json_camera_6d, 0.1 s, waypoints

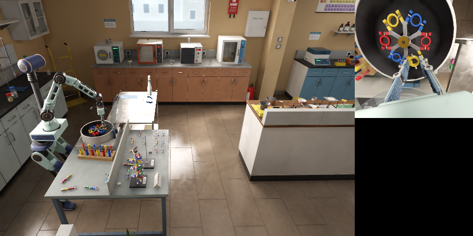R -734 53 2187, 0 87 50, -31 -48 82, 33. Base. Camera 1351, 1 -86 -51
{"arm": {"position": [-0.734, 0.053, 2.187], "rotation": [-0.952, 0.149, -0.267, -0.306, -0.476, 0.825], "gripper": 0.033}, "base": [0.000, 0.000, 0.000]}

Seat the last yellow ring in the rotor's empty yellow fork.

{"arm": {"position": [-0.734, 0.060, 2.194], "rotation": [-0.952, 0.153, -0.265, -0.306, -0.481, 0.822], "gripper": 0.027}, "base": [0.000, 0.000, 0.000]}
